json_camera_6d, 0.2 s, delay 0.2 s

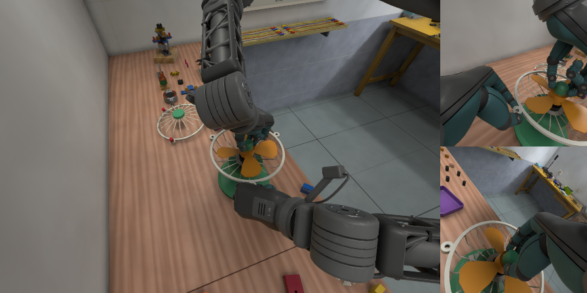R 71 -9 512, 1 64 77, 69 -56 46, 20, tips 15 28 124, 24 62 126, 6 63 125, -10 43 56. L 74 92 463, 10 0 99, 99 10 -10, 4, tips 15 -34 124, 16 -59 125, 7 -45 63, -10 -43 56. Base. Camera 560, -1 -64 -76
{"right": {"position": [0.071, -0.009, 0.512], "rotation": [-0.724, -0.526, 0.447, 0.690, -0.559, 0.460], "gripper": 0.020, "thumb": [0.015, 0.028, 0.124], "index": [0.024, 0.062, 0.126], "middle": [0.006, 0.063, 0.125], "ring": [-0.010, 0.043, 0.056]}, "left": {"position": [0.074, 0.092, 0.463], "rotation": [0.105, -0.994, -0.009, 0.989, 0.105, -0.104], "gripper": 0.004, "thumb": [0.015, -0.034, 0.124], "index": [0.016, -0.059, 0.125], "middle": [0.007, -0.045, 0.063], "ring": [-0.010, -0.043, 0.056]}, "base": [0.000, 0.000, 0.000]}

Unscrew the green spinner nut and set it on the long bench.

{"right": {"position": [0.071, -0.010, 0.512], "rotation": [-0.171, -0.754, 0.634, 0.985, -0.139, 0.100], "gripper": 0.035, "thumb": [0.015, 0.021, 0.124], "index": [0.024, 0.072, 0.125], "middle": [0.006, 0.071, 0.125], "ring": [-0.010, 0.041, 0.061]}, "left": {"position": [0.074, 0.092, 0.463], "rotation": [0.104, -0.995, -0.009, 0.989, 0.104, -0.103], "gripper": 0.000, "thumb": [0.018, -0.051, 0.119], "index": [0.018, -0.042, 0.119], "middle": [0.007, -0.045, 0.062], "ring": [-0.010, -0.043, 0.056]}, "base": [0.000, 0.000, 0.000]}
